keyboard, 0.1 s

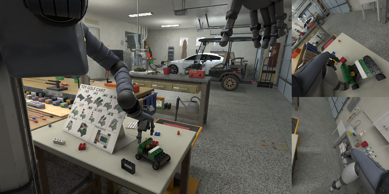R 217 -26 399, 0 100 0, 92 0 40, 96, tips 15 -12 123, 21 106 124, 4 106 125, -13 107 122, -28 104 102. L 4 365 699, 0 100 1, -60 1 -80, 52, tips 15 -1 124, 15 -92 125, 7 -44 74, -10 -41 65, -21 -40 59. Base. Camera 458, 0 25 97, 100 -1 0

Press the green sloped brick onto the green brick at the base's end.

L> f6
